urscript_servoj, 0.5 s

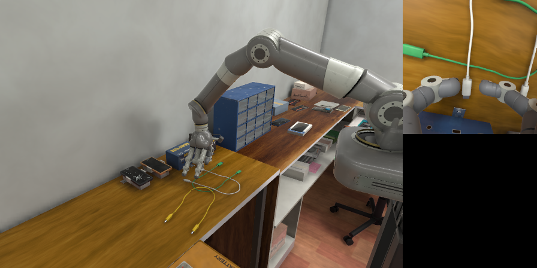R joints -2 63 -15 76 6 59 -125, 678 -58 33, -10 7 -99, 1 100 7, 25, tips 0 -26 158, 30 124 157, 0 23 160, -30 124 157. Torso joints 879. Base. Camera 199 854 661, 43 -80 -41, -88 -47 -1
servoj([-0.0419, 1.0950, -0.2539, 1.3339, 0.0990, 1.0215, -2.1880])
rq_move(213)
set_thumb([0.000, -0.026, 0.158])
set_index([0.030, 0.124, 0.157])
set_middle([0.000, 0.023, 0.160])
set_ring([-0.030, 0.124, 0.157])
set_torso([0.879])
set_base([0.000, 0.000, 0.0000])

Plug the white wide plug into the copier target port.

servoj([-0.0322, 1.1225, -0.2426, 1.3369, 0.1226, 0.9815, -2.1693])
set_thumb([0.000, -0.025, 0.158])
set_index([0.030, 0.125, 0.156])
set_ring([-0.030, 0.125, 0.156])
